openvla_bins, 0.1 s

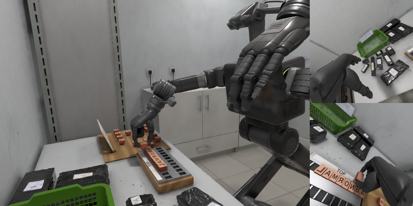R -46 156 783, 5 98 22, -93 12 -34, 12, tips 15 27 124, 15 65 125, 7 43 66, -10 40 59, -21 41 54. L 190 -9 371, 5 98 21, 92 -13 36, 96, tips 15 12 123, 21 -106 124, 4 -106 125, -13 -107 122, -28 -104 102. Base. Camera 415, -5 -98 -21

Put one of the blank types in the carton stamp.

138 131 112 128 128 128 0 128 128 128 128 128 128 128 128 128 128 128 128 128 128 128 128 128 128 128 128 128 255 128 128 128 128 128 128 128 128 128 128 128 128 128 128 128 128 128 128
